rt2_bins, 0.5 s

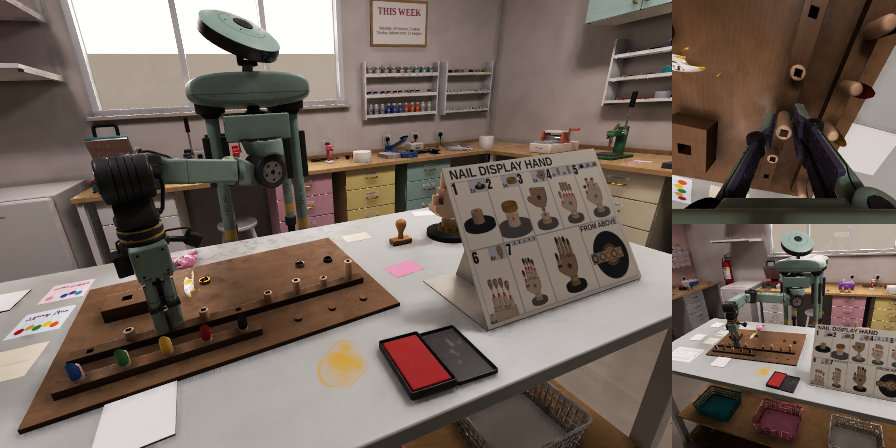R 734 -263 56, -3 0 -100, 95 32 -3, 22. Base. Camera 1282 -126 378, -89 31 -34, 34 94 -6

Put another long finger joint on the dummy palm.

0 128 128 128 128 128 129 254 128 128 128
